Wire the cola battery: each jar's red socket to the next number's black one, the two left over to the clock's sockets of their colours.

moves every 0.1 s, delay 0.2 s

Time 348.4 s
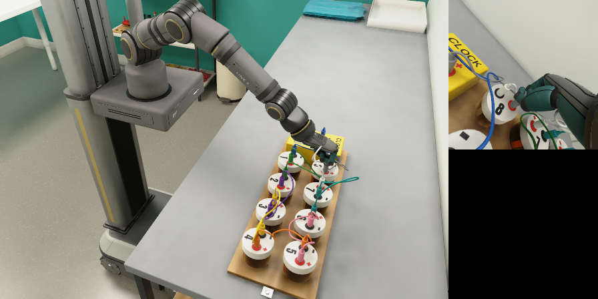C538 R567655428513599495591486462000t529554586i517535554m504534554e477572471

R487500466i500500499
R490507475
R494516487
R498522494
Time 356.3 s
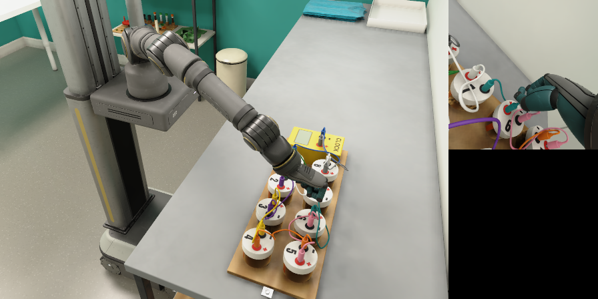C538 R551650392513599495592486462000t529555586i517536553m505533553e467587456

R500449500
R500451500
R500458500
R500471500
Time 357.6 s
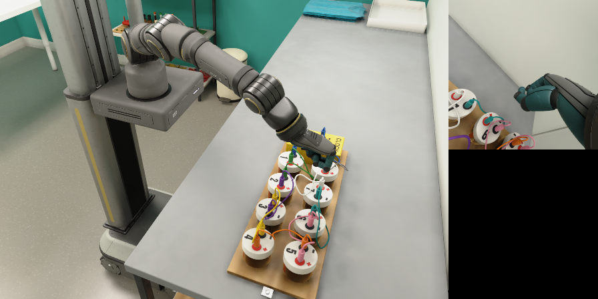C538 R551627392513599495591486462000t529555586i517536553m505533553e467579459

B516446499
B516446499
B514453499
B510465500
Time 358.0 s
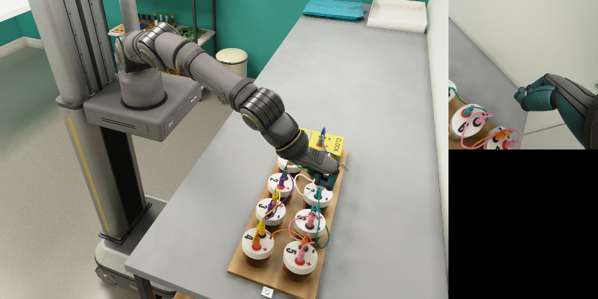C538 R549627375513599495591486462000t529555586i517536553m505533553e465579443

B505482500
hold
hold
hold
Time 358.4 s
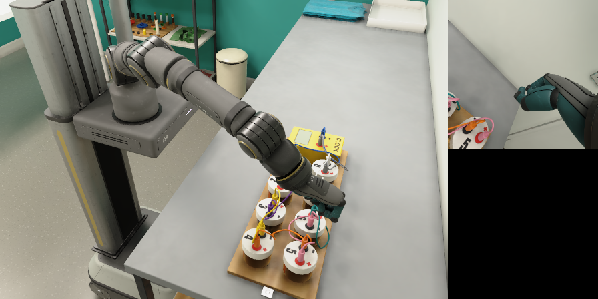C538 R547628359513599495591486462000t529555586i517536553m505533553e463579427

hold
hold
hold
R500499506
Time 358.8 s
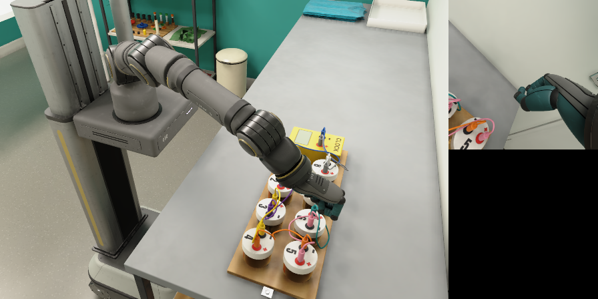C538 R547627360513599495591486462000t529555586i517536553m505533553e463579427

R500498514
R500496527
R500495539
R500499548
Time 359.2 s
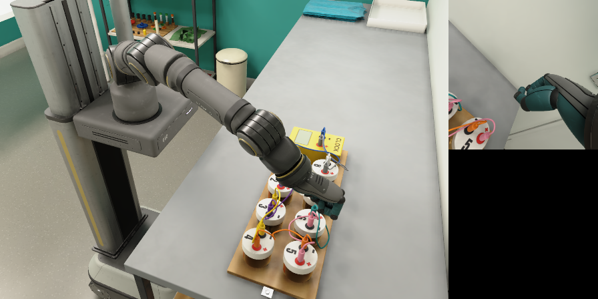C538 R548627361513599495591486462000t529555586i517536553m505533553e463577428

R500506552
R499518546
R499530536
R500542523
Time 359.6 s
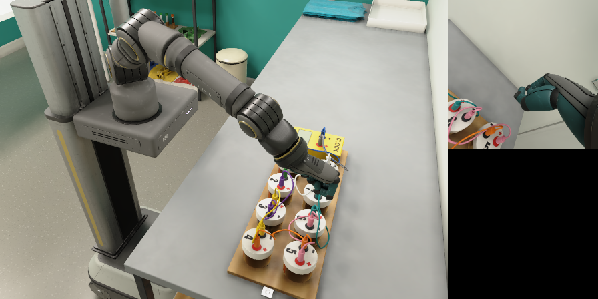C538 R548627374513599494591485462000t529555586i517536553m505533553e459566433

R500548514
R500548507
R500541504
R500528502
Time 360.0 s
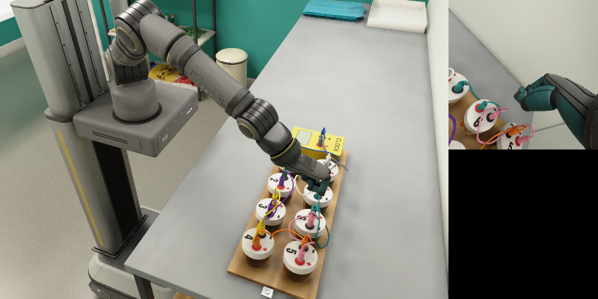C538 R548637383513599494591486462000t529555586i517536553m505533553e458564435

R500516501
hold
hold
hold
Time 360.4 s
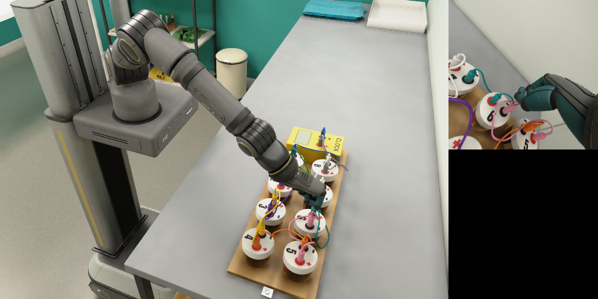C538 R548648384513599495591486462000t529555586i517536553m505533553e459568432

hold
R500508500
R500517500
R500525500
R500528499
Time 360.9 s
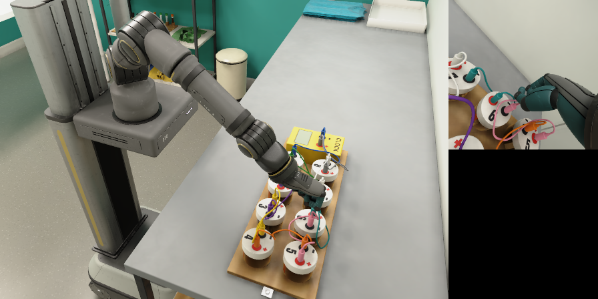C538 R548649384513599495591486462000t529555586i517536553m505533553e460568432

R500529499
R501528499m500501500
R502524501
R502519503
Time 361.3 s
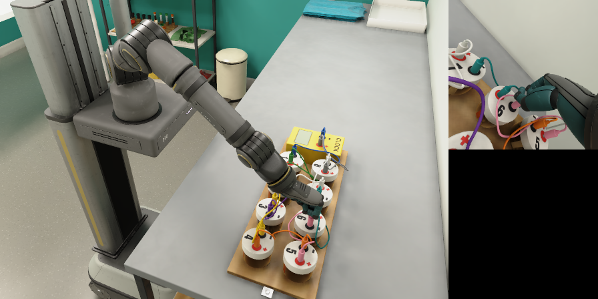C538 R548656384513599494591486462000t529555586i517536553m505533553e460572429

R500514504i500499500m500500501
R497514505501499502500i500499501
R496513502
R496512499i500499502
